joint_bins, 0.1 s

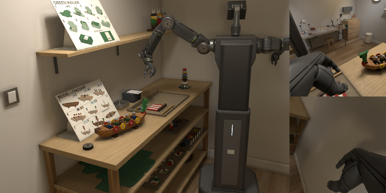R joints 70 97 -74 134 72 -52 28, 403 -328 1094, 0 0 -100, 96 26 0, 21, tips 13 16 105, 13 62 105, 5 37 62, -8 34 55, -18 33 50. L joints 13 131 -94 100 123 -73 -156, -83 600 1089, -51 26 -82, 45 89 0, 19, tips 13 -18 105, 13 -61 105, 5 -37 62, -8 -33 55, -18 -33 50. Torso joints 824. Base. Camera -2013 126 1574, 92 24 -30, 24 -97 -4

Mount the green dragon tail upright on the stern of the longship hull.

128 128 128 128 128 128 128 68 128 128 128 128 128 128 128 128 128 128 128 128 128 128 128 129 120 125 123 127 131 130 59 128 128 128 128 128 128 128 128 128 128 128 128 128 128 128 128 128 128 128
